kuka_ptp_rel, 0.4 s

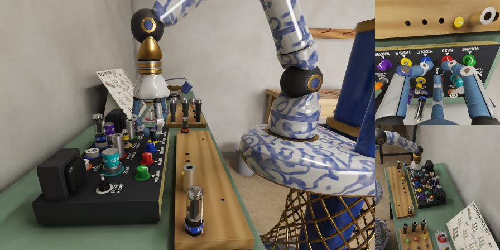R joints -11 25 1 102 -1 54 -44, 500 90 138, -1 -1 -100, 56 83 -1, 19, tips 0 -18 146, 15 8 146, -15 9 147. Torso joints 554. Base. Camera 435 577 318, -5 -95 -32, -100 5 1

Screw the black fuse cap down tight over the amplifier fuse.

PTP_REL {A1 -0.96, A2 12.09, A3 10.92, A4 -19.60, A5 -8.31, A6 8.42, A7 -33.03}
GRIP(4.5)
